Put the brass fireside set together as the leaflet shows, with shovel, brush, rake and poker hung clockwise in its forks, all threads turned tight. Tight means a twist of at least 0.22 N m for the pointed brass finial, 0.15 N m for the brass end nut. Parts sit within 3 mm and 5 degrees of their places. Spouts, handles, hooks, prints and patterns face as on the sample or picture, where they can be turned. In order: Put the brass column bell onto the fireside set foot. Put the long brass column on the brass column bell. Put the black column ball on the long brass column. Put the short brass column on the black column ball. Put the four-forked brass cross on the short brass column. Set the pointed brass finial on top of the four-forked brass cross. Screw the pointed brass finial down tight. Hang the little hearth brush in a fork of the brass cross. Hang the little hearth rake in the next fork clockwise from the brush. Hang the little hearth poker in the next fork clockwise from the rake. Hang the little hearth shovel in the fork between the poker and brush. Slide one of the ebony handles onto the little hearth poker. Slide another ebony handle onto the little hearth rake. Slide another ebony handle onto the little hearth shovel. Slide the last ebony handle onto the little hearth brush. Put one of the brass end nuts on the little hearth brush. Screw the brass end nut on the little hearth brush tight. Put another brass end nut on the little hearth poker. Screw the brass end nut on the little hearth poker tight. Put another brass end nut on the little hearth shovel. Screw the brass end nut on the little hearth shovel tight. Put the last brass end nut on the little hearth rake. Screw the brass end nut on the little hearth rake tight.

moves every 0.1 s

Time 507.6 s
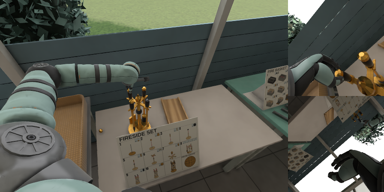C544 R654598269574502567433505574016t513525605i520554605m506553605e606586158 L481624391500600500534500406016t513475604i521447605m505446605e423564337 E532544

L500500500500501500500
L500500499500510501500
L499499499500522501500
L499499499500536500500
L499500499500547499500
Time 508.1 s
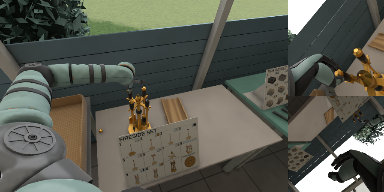C544 R654598269574502567433505574016t513525605i520554605m506553605e606586158 L481624391499600499503499400016t514475604i520447605m505446605e417563334 E532544

L499500499499551499500
L500500499499551499500
L500500500500543499500
L499500500501532499500t499482494
L500499500500519499500
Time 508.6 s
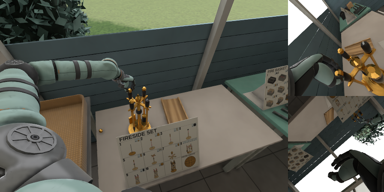C544 R654598269574502567433505574016t513525605i520554605m506553605e606586158 L481624391499600500429499430016t515475604i520447605m505446605e411558331 E532544

hold
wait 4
L500499499
L500498499t498482494
hold
hold
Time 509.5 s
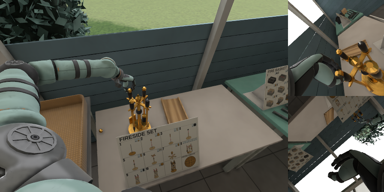C544 R655598269574502567433505574016t513525605i520554605m506553605e606586158 L481624391499600499425499434016t515476604i520447605m505446605e411559331 E532544

L500498499501512500500t498479492i499511496m500510496
L500498499501525499500t498478492
L500498499501529499500t498478491i498511496m500511495
L500498499501527500500
L501498499500517500500
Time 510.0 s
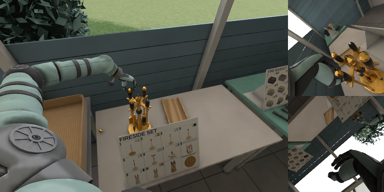C544 R655598269574502567433505574016t513525605i520554605m506553605e606586158 L481624391500600501407500463016t514475604i520448605m506446605e413563332 E532544

hold
hold
hold
L500498499500510500500
L500498499500520500500
